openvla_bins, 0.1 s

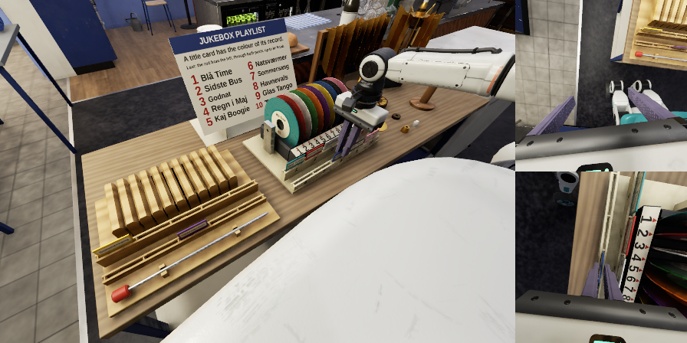R 270 -68 664, 0 66 75, -57 -62 54, 13. L -343 237 104, 0 66 75, 68 -55 49, 128. Base. Head -41 49. Camera 1297, 0 -66 -75

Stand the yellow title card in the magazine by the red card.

127 119 118 128 128 128 25 128 128 128 128 128 128 255 128 128 128 128 128
